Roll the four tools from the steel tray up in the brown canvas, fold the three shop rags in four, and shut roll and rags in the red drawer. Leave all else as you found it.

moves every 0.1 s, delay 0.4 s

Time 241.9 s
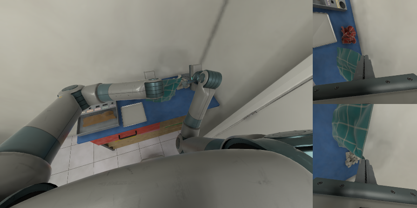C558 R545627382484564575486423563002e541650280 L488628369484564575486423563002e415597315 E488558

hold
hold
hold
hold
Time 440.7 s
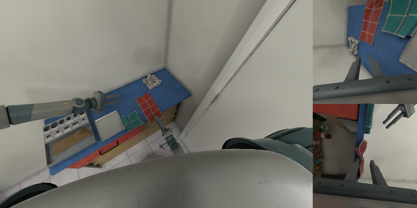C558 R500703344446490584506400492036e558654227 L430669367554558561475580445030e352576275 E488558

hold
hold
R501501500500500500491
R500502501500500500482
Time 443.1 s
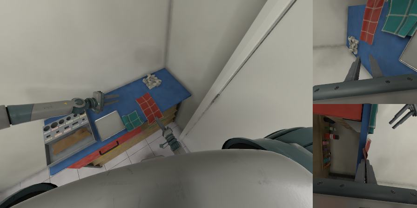C558 R500705343446503584498400503003e562653223 L430669367554558561475580445030e352576275 E488558

R511479483491500494500
R511477483491500494500
R511477482491500494500
R511477483490500494500
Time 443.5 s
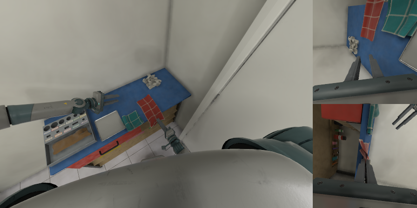C558 R504702338447517583491401514003e573650215 L430669367554558561475580445030e352576275 E488558

R511477482490500494500e544488507
R511477483490500494500e542488510
R511477483491500494500
R511479483491500495500
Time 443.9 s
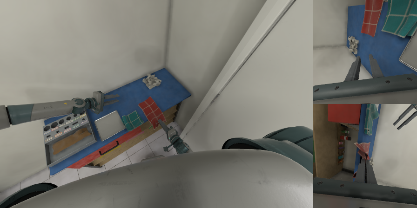C558 R507696334449529581484404524003e585646212 L430669367554558561475580445030e352576275 E488558

R508484487493499496500
hold
hold
hold
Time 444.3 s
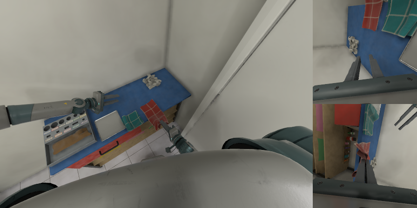C558 R510689328451541577478409534003e598643214 L430669367554559561475580445030e352576275 E488558

R501499499
hold
R500498500499501500500
R496494507495501497500
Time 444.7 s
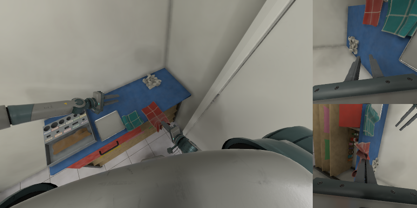C558 R512685325452547574475412540003e604641216 L430670367554559561475580445030e351577275 E488558

R492489513489501493500
R488485519485500490500
R487484520482500489500e489520571
R486483520482499489500
R486483519481499488500
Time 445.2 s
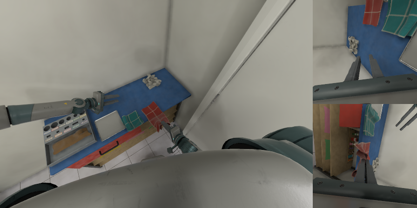C558 R511685326453548574474412541003e604641217 L430670367554559561475580445030e351577275 E488558

R486487520481499488500
R485492521482499488500
R485496523482500489500
R485498523482500489500
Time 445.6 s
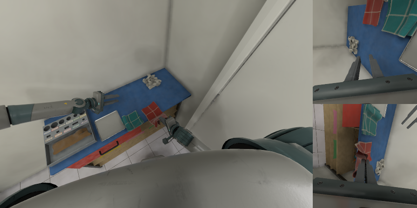C558 R507680332459564565466423555003e601647236 L430670367554559561475580445030e352576275 E488558

R485498524482500489500
R485499523482500489500e452496565
R486504523483500489500
R486510522484500489500
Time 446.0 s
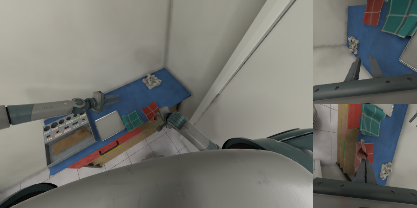C558 R503677339468580551457440568003e589652257 L430669367554559561475580445030e352576275 E488558

R487515522484500490500
R486518522484500490500
R487518522484500490500
R487519522485500490500
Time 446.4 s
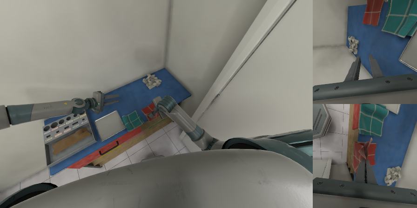C558 R498678346478591534451459577003e574652276 L430669367554559561475580445030e352576275 E488558

R488520520485500491500
R489522518485500491500
R490523517484500490500
R491522515485500490500
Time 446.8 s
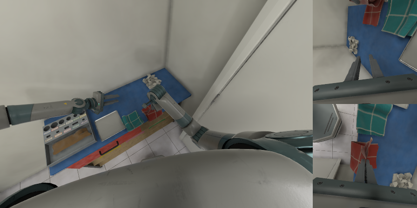C558 R494683354489598518448479583003e561648289 L430669367554559561475580445030e352576275 E488558

R493515511489500493500
hold
hold
R501500499
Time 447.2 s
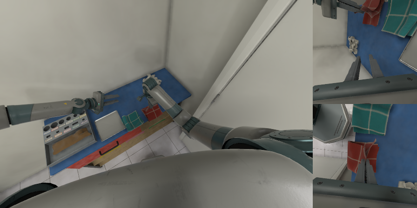C558 R490690360499600501447499585003e549642301 L430669367554559561475580445030e352576275 E488558

hold
hold
hold
R499504502496499498500
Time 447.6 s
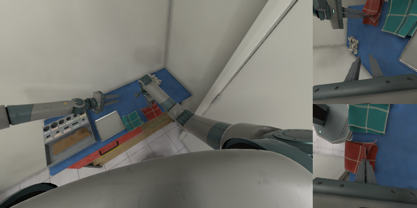C558 R488694362506599491447510584003e543637306 L430670366554559561475580445030e352576274 E488558

R498509504493499496500
R497513506491499494500
R496515507490500493500
R496515507490500493500
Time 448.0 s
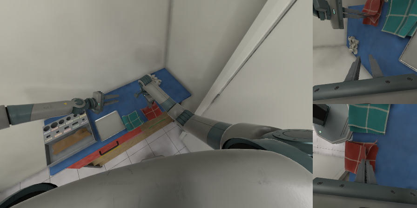C558 R488695362506599491447510584003e542637307 L430669367554558561475580445030e352576274 E488558

R496514506490500494500
R498509504493500496500
hold
hold
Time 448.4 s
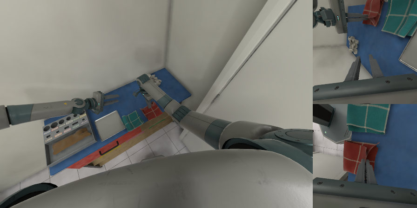C558 R487698364511598483447520582003e536632312 L430669367554559561475580445030e352576274 E488558

hold
hold
hold
hold
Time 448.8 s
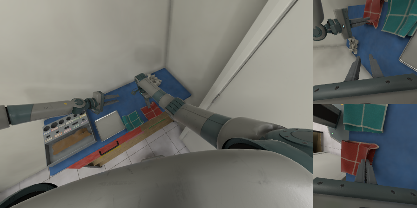C558 R486702366516595474449531580003e528624317 L430670366554559561475580445030e352576274 E488558

R500499501501500501510
R499498503503500502520
R498497504505500502500
R497497505505500503511
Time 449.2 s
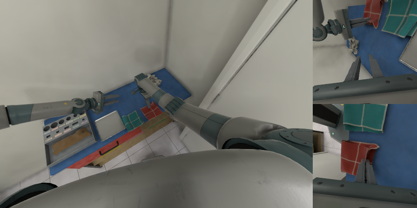C558 R485702366516595474449531580003e528624318 L430669367554558561475580445030e352576274 E488558

R496497506506500503500
R497497506505500503500
R498497504504500503500
hold
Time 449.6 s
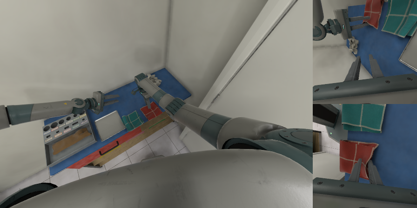C558 R485702367515596477448528581034e528625317 L430669366554559561475580445030e352576274 E488558

hold
R501496500501500501500
R500487501504500503500
R499477502508500505503e518512494
